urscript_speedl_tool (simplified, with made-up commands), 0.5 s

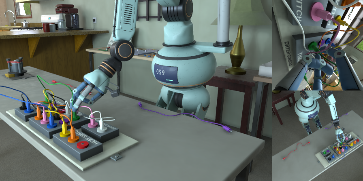R -202 286 765, -60 72 -35, -66 -70 -29, 24, tips 0 28 101, 14 8 147, -13 8 146. Base. Camera 1068, 0 28 96, 100 1 0

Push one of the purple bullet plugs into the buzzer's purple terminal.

speedl(in_tool([-0.001, -0.019, -0.143, 0.21, 0.11, -0.13]), a=5)
rq_move(213)
set_thumb([0.000, 0.000, 0.000])
set_index([0.000, 0.000, 0.000])
set_middle([0.000, 0.000, 0.000])
set_base([0.000, 0.000, 0.000])
